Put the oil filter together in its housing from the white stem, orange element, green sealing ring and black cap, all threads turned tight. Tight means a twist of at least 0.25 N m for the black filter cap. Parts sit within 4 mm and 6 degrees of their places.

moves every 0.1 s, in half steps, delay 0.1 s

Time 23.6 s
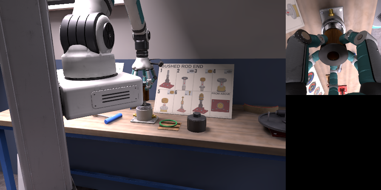C515 R498568540500600500401500483049t500468646i531491646m519526646r481528646l469490646e478436467

R500556497
R498554497
R498548497
R498538497
R500528497
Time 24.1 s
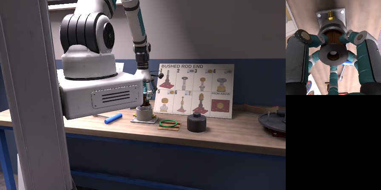C515 R498582540500600500401500483049t500468646i531491646m519526646r481528646l469490646e480443474

R500518497
R500510497
R498504497
hold
hold
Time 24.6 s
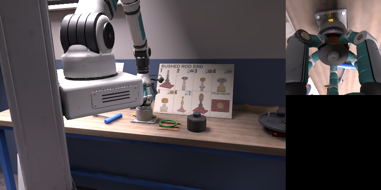C515 R498587540500600500401500483049t500468646i531490646m519526646r481528646l469490646e480446476

R500498497
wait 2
Rt500520490i471506485m480470480r518472484l526508486
Rt500507499i493499499m491486495r507487496l504501500
Rt500476506i538486505m512515506r491510505l469490507
Rt500451503i573476490m529540503r477532505l435480495
Rt500452500i570479487r472540502l424477482
Rt500467496i550485479r475536497
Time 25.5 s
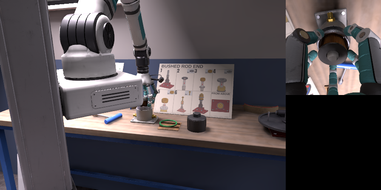C515 R498586540500600500401500483080t500447652i561479653m528538652r473535651l444481653e480446476

Rt500484496i522494485m512518495r485522495
Rt500491497i511497491r493511496l489496491
Ri506498495r497504498l496498497
Rt500497499l498499498
R499494498t500509499m499498499r501498499l499500499
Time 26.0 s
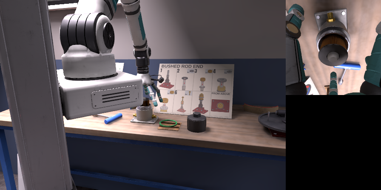C515 R498587540500600500401500483158t500410647i611464631m552572647r448572647l388464630e480446476

R499486498t500513500m497495499r504495499
R501472494500494500500t500512500m495492500r506492500
R506458491500488500500t500509500m494492500r506492500
R514452485500482500500t500507500m494491500r506491500
R525456476500478500500m493491500r506491500
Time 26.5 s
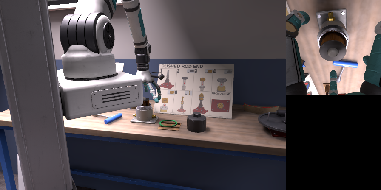C515 R498581540500600500402500479142t500423647i613463629m547565647r453565647l387464629e480443473

R540470467500478500500t500504500m493491500r507491500
R552486456500478500500t500504500m493491500r507491500
R560504450500480500500t500506500m493491500r507491500
R563516448499486498500t500507500m494492500r506492500
R560528450499492498500t500508500m498496500r503496500
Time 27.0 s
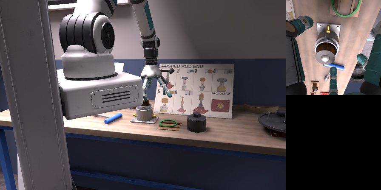C515 R510576531500600500408500460114t500431647i613463629m537551647r463551647l387464629e485437466

R557540452t500508500m498497500r502497500
R549550458t500499500m498497500r502497500l500500501
R538560467t500508499i498501502m492489498r508489498l502500502
R525562476t500499500i500501500m500499500r500499500l500500501
R515556486t500503500i500501500m502502500r498502500
